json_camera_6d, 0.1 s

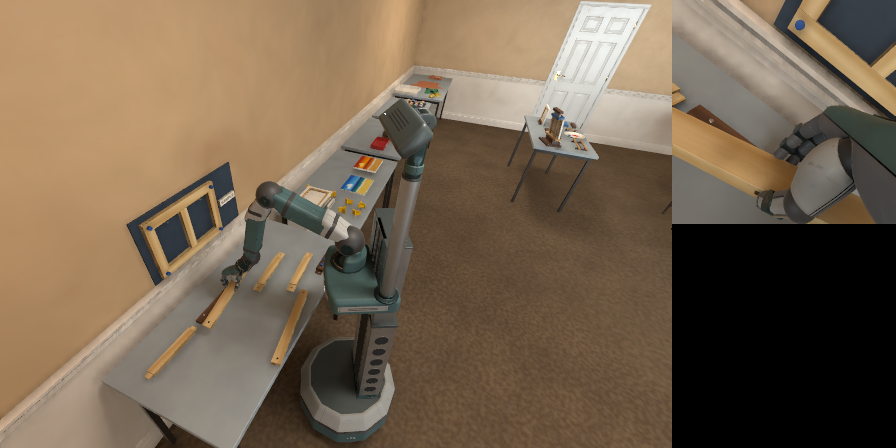R -499 296 1455, -10 85 51, -93 -27 27, 36, tips 15 20 124, 22 71 125, 4 72 125. Base. Camera 1268, 4 -79 -61
{"arm": {"position": [-0.499, 0.296, 1.455], "rotation": [-0.365, 0.446, -0.817, -0.926, -0.268, 0.267], "gripper": 0.036, "thumb": [0.015, 0.020, 0.124], "index": [0.022, 0.071, 0.125], "middle": [0.004, 0.072, 0.125]}, "base": [0.000, 0.000, 0.000]}

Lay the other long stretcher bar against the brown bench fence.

{"arm": {"position": [-0.497, 0.273, 1.503], "rotation": [-0.379, 0.496, -0.781, -0.923, -0.264, 0.280], "gripper": 0.021, "thumb": [0.018, 0.052, 0.113], "index": [0.021, 0.051, 0.120], "middle": [0.004, 0.061, 0.122]}, "base": [0.000, 0.000, 0.000]}
